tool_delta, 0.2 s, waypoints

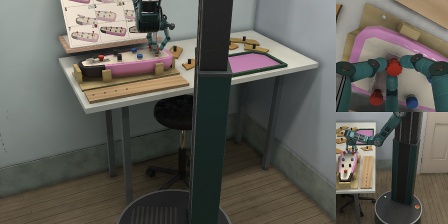R -46 626 1695, 0 100 0, -95 0 -31, 23, tips 0 -17 151, 19 11 152, -17 10 152. Base. Camera 1549, 0 49 87, 100 -1 0

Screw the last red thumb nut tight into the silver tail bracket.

R509503485500500500505t500498499i501500499m498501499 B500500500
